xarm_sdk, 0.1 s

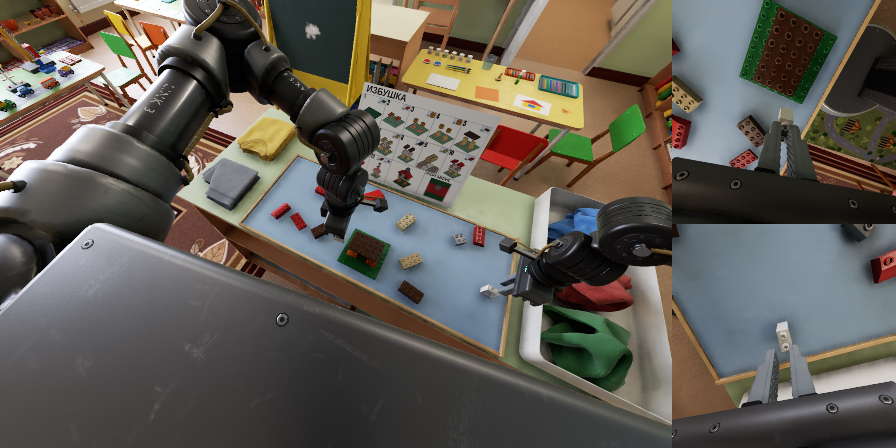R 401 -339 92, 0 0 -100, 98 -21 0, 14. L 392 102 143, 0 1 -100, -100 -3 0, 9. Base. Camera 128 21 669, 47 16 -87, 33 -95 0
right.set_servo_cartesian([400.8, -339.3, 92.0, 179.9, -0.1, 77.9])
right.set_gripper_position(109)
left.set_servo_cartesian([392.0, 102.0, 142.8, 179.9, 0.4, -88.3])
left.set_gripper_position(66)
base.move(0.0, 0.0, 0.0)

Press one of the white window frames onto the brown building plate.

right.set_servo_cartesian([401.0, -339.0, 92.0, 179.9, -0.1, 77.9])
left.set_servo_cartesian([386.1, 49.1, 141.4, 179.9, 0.4, -97.3])
left.set_gripper_position(3)
